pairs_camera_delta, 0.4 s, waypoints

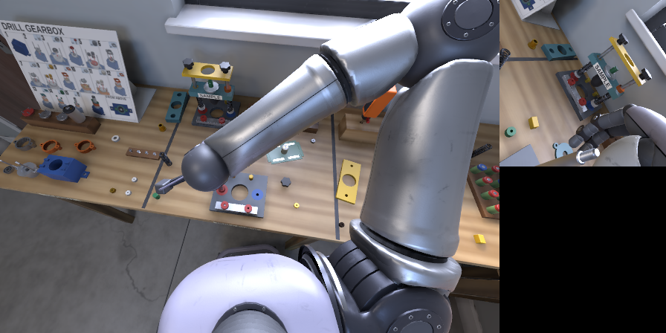R -89 -3 485, 0 45 89, -14 -88 45, 23, tips 13 22 104, 20 57 105, 5 57 105, -8 34 55. Base. Head -6 63. Camera 617, 0 -45 -89

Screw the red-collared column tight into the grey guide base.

position x=+0 y=+0 z=+0 grip=-12 thumb thumb_x=+0 thumb_y=+7 thumb_z=+0 index index_x=+0 index_y=-6 index_z=+0 middle middle_x=+0 middle_y=-7 middle_z=+0 ring ring_x=+0 ring_y=+0 ring_z=+0 | base forward=+0 left=+0 turn_left=+0.0 | head pan=+0.1 tilt=-0.2
